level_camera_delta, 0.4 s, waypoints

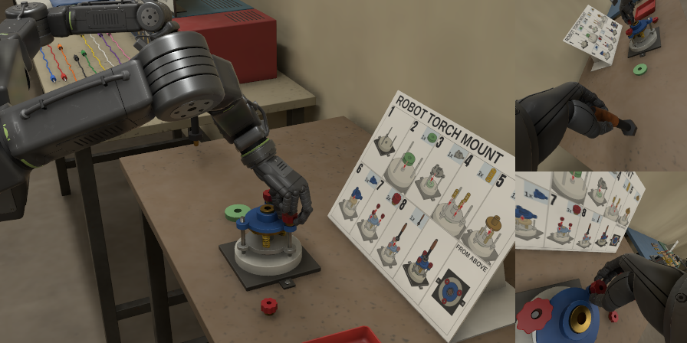R 45 599 986, 0 100 0, 87 0 -49, 20, tips 13 24 104, 20 55 105, 4 56 104, -8 34 52, -17 34 46. L -161 525 1407, 0 100 0, -90 0 43, 15, tips 13 -24 105, 18 -53 106, 3 -50 105, -10 -45 102, -23 -46 92. Base. Camera 715, -1 46 89, 100 2 0

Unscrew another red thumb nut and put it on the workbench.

R497500501500499500485t503531486i498485495m500487494r500501495l500501496 L500499500500500500485t502485496i499514495m501501499r500500500l500500500 B500500500
